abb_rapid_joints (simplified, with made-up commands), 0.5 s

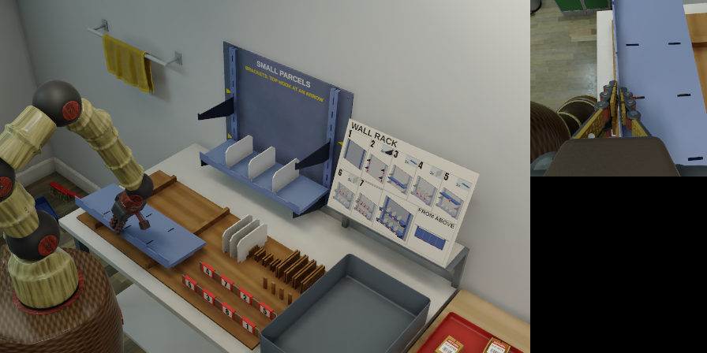R joints -28 -16 71 103 59 38 -139, 273 292 98, -23 47 -85, 91 41 -2, 4. Torso joints 259. Camera 93 -1260 1425, 33 73 -60, 91 -41 1
MoveAbsJ [-27.6,-16.5,71.1,102.6,59.4,37.8,-138.9], v10, fine, tool0;
g_MoveTo 3.7;
Set_torso [258.5];

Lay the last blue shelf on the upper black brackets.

MoveAbsJ [-21.8,-17.6,59.2,103.3,47.3,46.5,-129.2], v300, fine, tool0;
g_MoveTo 0.0;
